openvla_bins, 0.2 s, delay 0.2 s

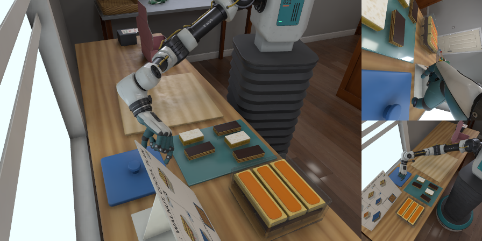R -76 111 785, -16 99 5, 96 16 -24, 37, tips 15 11 124, 15 82 126, 7 44 74, -10 40 66, -22 39 60. Base. Camera 647, -1 -80 -60

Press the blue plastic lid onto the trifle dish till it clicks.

113 131 135 124 133 134 98 128 128 128 128 128 128 128 128 128 128 128 128 128 128 128 128 128 128
